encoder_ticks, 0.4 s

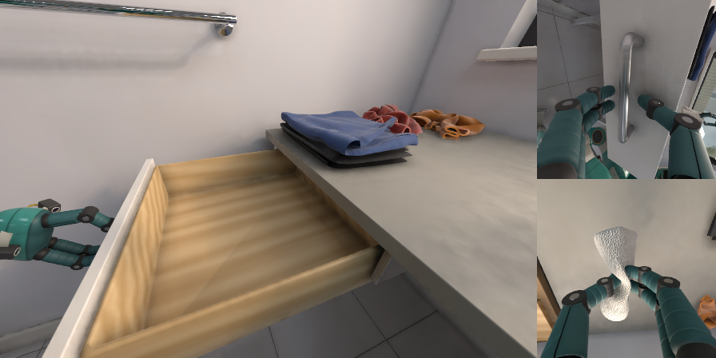R joints 137 106 -107 119 108 -86 3, 402 -372 1004, 4 2 -100, 82 57 4, 3, tips 0 -15 145, 12 5 146, -12 6 146. L joints 30 94 -76 102 -144 -40 14, 335 351 709, 49 -73 -48, 27 -40 88, 31, tips 0 24 144, 12 -24 147, -12 -24 147. Torso joints 423. Base. Head 14 32. Camera 189 22 977, 83 21 -52, 25 -97 0
3607,3256,835,3399,3275,1065,2077,3,0,-15,145,12,5,146,-12,6,146,2392,3112,1186,3212,412,1594,2203,31,0,24,144,12,-24,147,-12,-24,147,423,0,0,2048,2211,2407

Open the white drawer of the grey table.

3607,3232,850,3423,3288,1078,2125,0,0,17,126,12,-19,132,-12,-19,133,2391,3114,1186,3214,412,1593,2203,34,0,27,145,12,-25,147,-12,-25,147,423,0,0,2048,2212,2406
